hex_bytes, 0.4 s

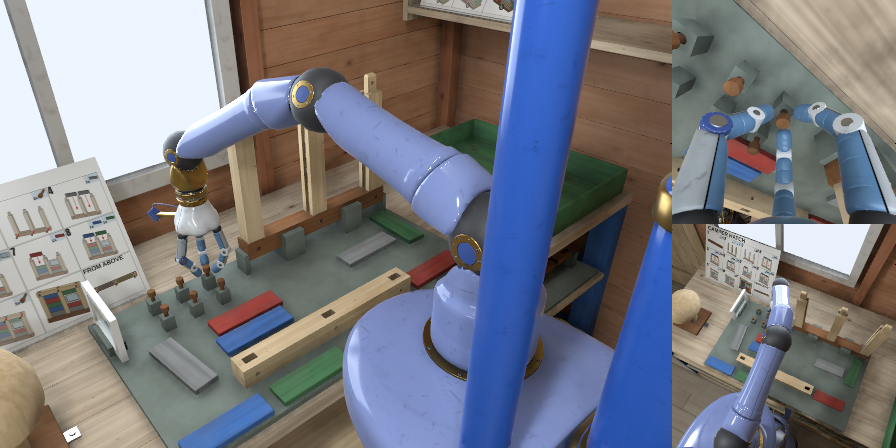R -290 673 941, 2 100 -5, 65 3 76, 24, tips 0 -20 147, 17 10 146, -17 10 146. Base. Camera 1519, -2 53 85, 100 3 0

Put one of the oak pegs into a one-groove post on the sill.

800800800800800800E4980083C8027C57DF80383E7E9801800800800
